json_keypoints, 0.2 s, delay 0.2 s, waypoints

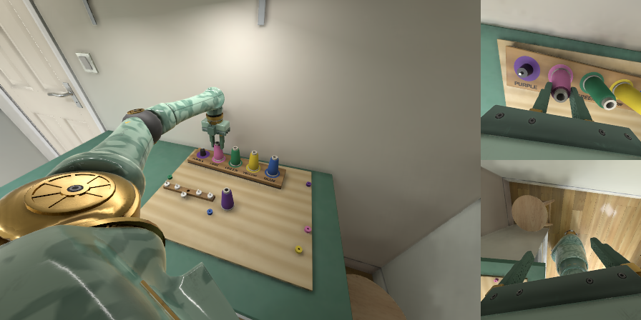R 388 -326 220, -1 0 -100, -65 -76 1, 110. L 488 607 113, 0 0 -100, 44 -90 0, 34. Base. Head 48 39. Camera 139 64 545, 52 58 -63, 74 -67 0
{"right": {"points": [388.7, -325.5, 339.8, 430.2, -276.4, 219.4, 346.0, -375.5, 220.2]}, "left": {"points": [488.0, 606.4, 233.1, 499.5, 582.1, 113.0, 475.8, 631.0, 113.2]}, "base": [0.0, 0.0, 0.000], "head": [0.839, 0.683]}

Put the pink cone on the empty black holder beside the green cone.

{"right": {"points": [388.5, -326.2, 340.0, 429.9, -277.1, 219.7, 345.8, -376.2, 220.4]}, "left": {"points": [487.1, 607.1, 228.3, 492.2, 597.9, 108.4, 483.3, 616.2, 108.3]}, "base": [0.1, 0.0, 0.000], "head": [0.837, 0.684]}
